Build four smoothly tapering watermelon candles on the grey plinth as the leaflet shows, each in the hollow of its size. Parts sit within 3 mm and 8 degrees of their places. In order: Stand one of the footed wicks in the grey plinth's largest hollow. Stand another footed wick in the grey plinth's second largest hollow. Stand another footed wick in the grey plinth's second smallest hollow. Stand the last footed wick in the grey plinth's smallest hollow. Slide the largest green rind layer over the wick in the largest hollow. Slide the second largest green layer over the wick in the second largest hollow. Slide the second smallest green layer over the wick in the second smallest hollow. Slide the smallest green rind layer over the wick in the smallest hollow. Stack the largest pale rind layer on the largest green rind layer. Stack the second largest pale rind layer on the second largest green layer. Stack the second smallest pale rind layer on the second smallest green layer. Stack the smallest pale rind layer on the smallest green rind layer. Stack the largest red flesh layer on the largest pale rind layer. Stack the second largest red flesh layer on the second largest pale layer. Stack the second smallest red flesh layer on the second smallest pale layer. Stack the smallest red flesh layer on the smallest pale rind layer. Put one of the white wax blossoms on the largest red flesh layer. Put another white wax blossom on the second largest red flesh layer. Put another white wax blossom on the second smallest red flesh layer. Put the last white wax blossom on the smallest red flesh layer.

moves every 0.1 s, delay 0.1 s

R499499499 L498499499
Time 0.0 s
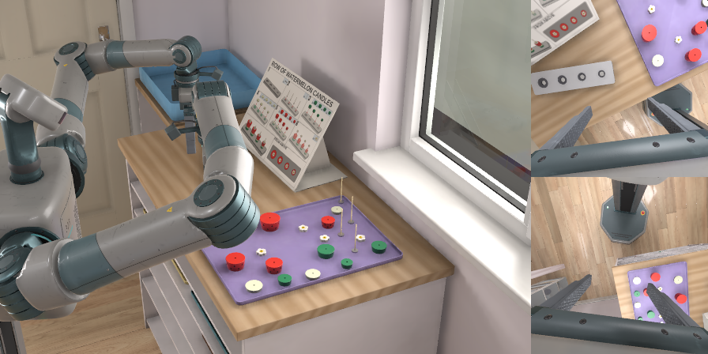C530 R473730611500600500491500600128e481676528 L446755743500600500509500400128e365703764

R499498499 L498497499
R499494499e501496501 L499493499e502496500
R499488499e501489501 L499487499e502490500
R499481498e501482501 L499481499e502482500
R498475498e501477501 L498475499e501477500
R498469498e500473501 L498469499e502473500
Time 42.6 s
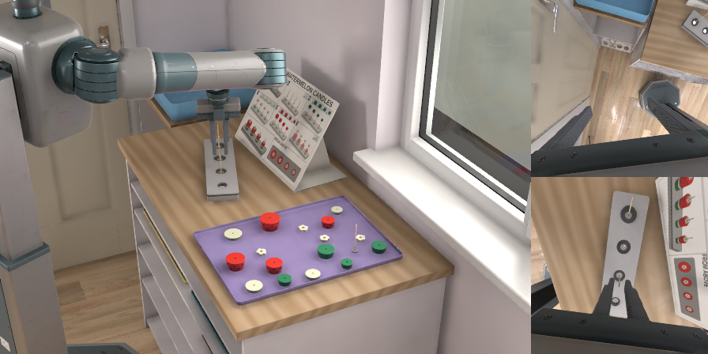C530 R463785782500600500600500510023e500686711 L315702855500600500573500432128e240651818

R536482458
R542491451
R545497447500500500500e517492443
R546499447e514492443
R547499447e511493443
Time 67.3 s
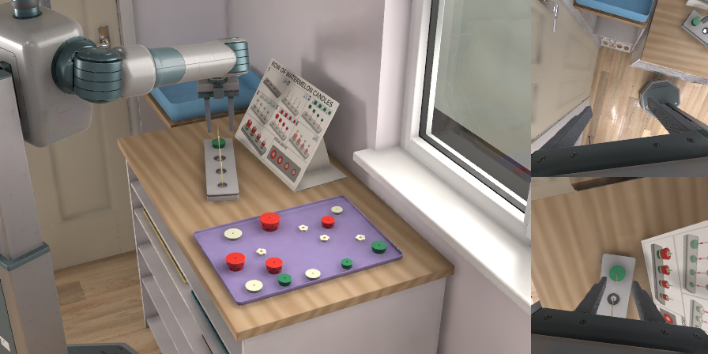C530 R462785821501600501600499509059e475691742 L315702855500600500573500432128e240651818

R541487445499508501500e541484455
R544499442499509501500
R544504442499509501500
R544506441500509500500
R543507441499509500500
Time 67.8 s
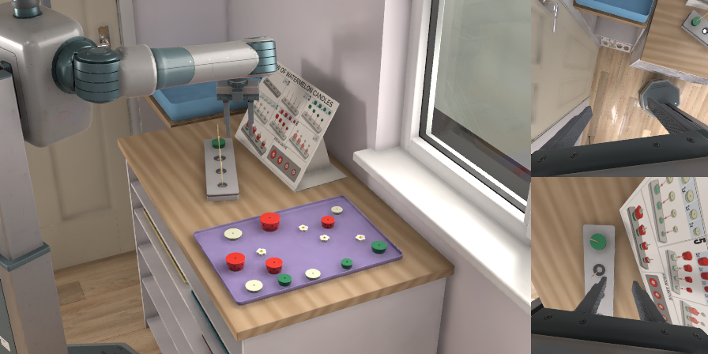C530 R480781800500600501600500497059e493684722 L315702855500600500573500432128e240651818

R544506441500509500500
R544506442500509501500
R544506442500509501500
R544506442499509500500e516498450
R544506442499509500500e514496449
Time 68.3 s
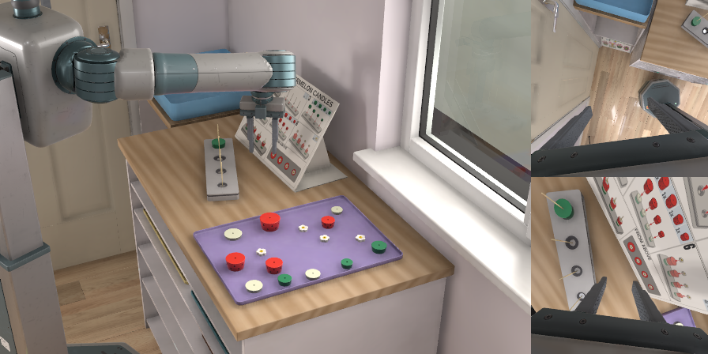C530 R500784774500600501599500483059e506684695 L315702855500600500573500432128e240651818

R544506442500509500500 Le501500501
R544506441500509500500
R544506441500509500500
R544507441500509500500
R544507442500509500500
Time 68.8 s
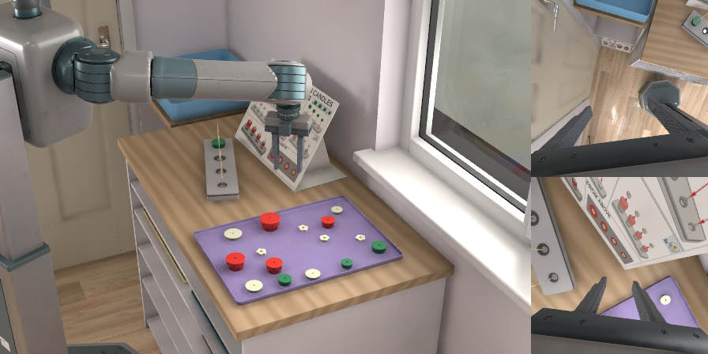C530 R519787751500600501596500470059e511683673 L315702855500600500573500432128e240651818

R544506442500509500500
R543506442499509500500
R543506442499510500500
R544506443500510500500
R544506443500509500500e497500471
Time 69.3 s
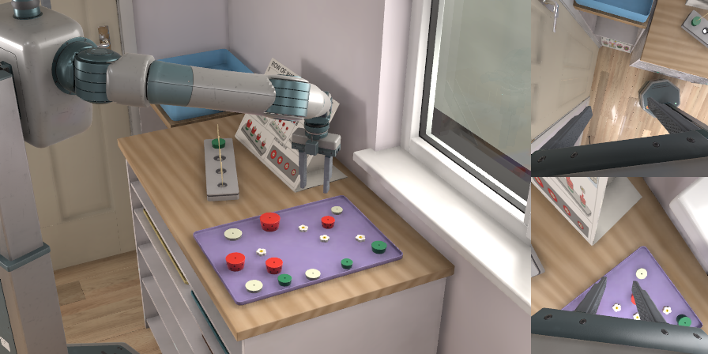C530 R537789728500600500591501458059e511684656 L315702855500600500573500432128e240651818

R543506442500509500500
R543506442500509499500
R544506442500509499500
R544506443500507499500
R544506443500506499500
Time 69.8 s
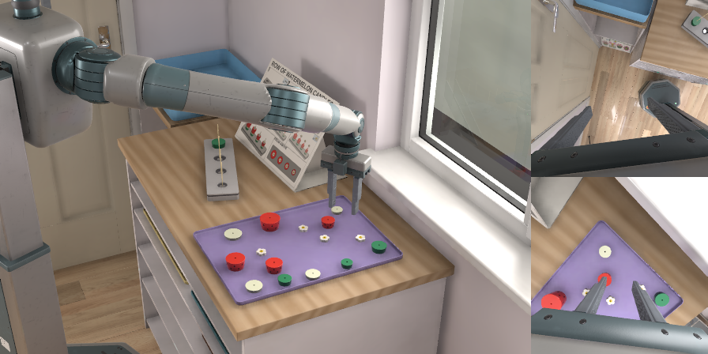C530 R556792705500600501585501447059e509685645 L315702855500600500573500432128e240651818

R542506444
R539506447
R532507456500501500500
R524508466
R516509479
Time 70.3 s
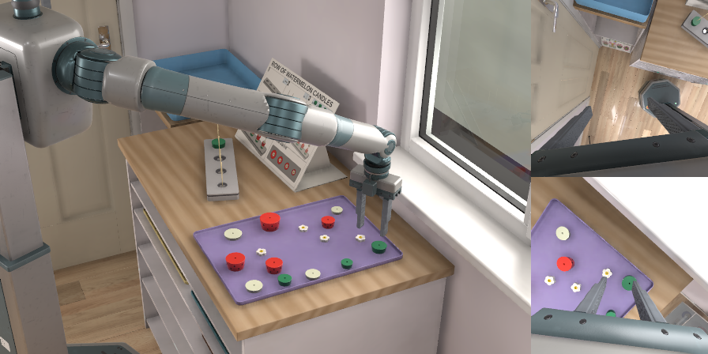C530 R571795686499600501583501444059e508688642 L315702855500600500573500432128e240651818

R509509488
R504507495
R501505497
hold
hold
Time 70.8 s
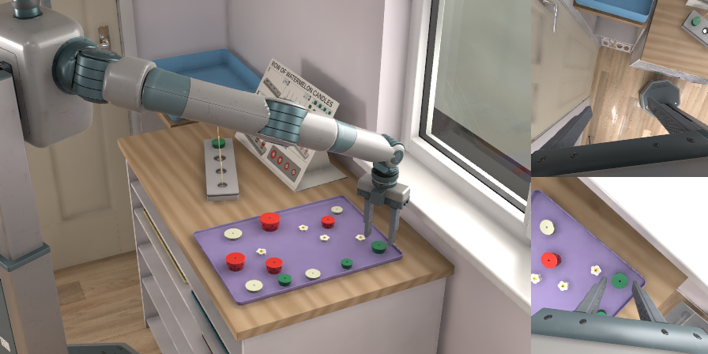C530 R574799682499600501583501444059e508692645 L315702855500600500573500432128e240651818

hold
hold
hold
R499499500
R499499501
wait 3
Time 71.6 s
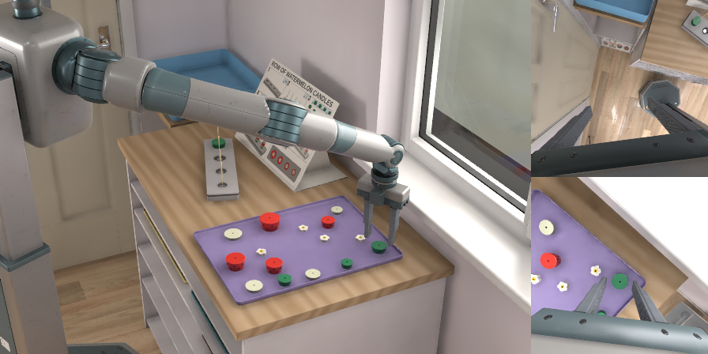C530 R574799682500600501583501444059e508692645 L315702855500600500573500432128e240651818

R498505499
R498511499
R498516499
R499516500
R499512499
R499508499
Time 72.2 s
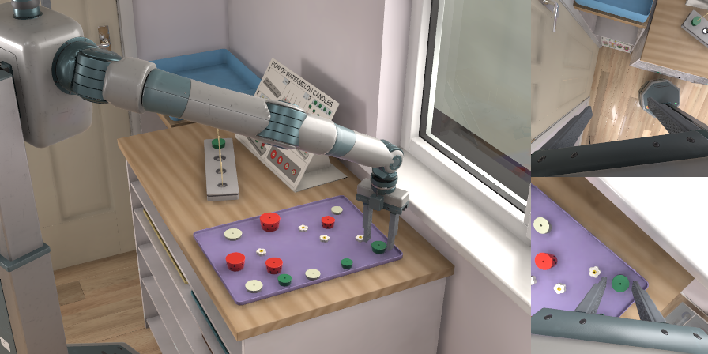C530 R574803682499600501583501444059e508695647 L315702855500600500573500432128e240651818

hold
hold
hold
R499499500500500500476
hold
